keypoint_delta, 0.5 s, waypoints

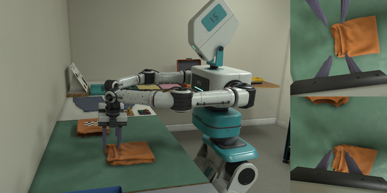R -181 519 1208, -3 99 -11, 98 6 19, 54. L -155 519 1063, -7 99 10, 98 5 19, 54. Base. Camera 1416, 0 25 97, 100 -1 0

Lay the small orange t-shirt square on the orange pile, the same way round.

R502494502503503507504500507 L502495499506499496505502496 B500500500
